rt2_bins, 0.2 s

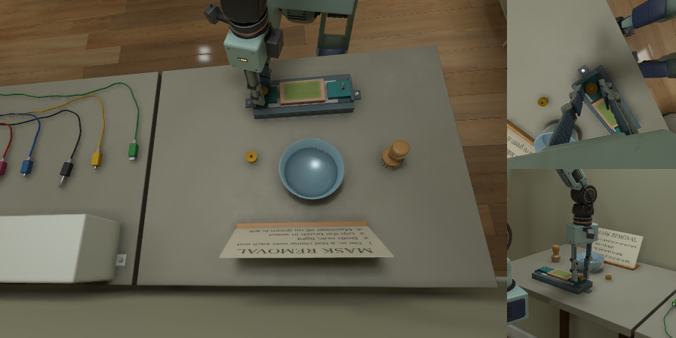R 364 9 59, -1 0 -100, -100 7 1, 36. Base. Camera 706 162 594, -27 -21 -94, -27 95 -14

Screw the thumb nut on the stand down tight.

0 128 128 128 128 127 211 188 128 128 128
